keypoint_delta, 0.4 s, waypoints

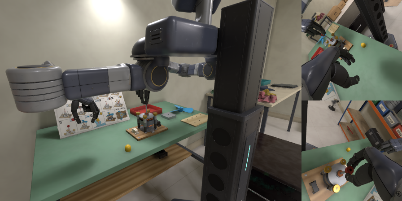R -30 208 765, 0 100 0, -32 0 -95, 17, tips 15 29 124, 24 60 126, 7 60 125, -10 43 56, -22 42 51. L -286 235 576, 0 100 0, -96 0 -28, 40, tips 15 -19 124, 24 -74 125, 7 -74 125, -10 -40 66, -22 -39 59. Base. Camera 388, 0 26 97, 100 2 0

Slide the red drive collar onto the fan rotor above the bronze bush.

R500527500496500485505500514t501509498i500496499m500495498r500500500l500500500 L500500500t500500500i500500500m500500500r500500500l500500500
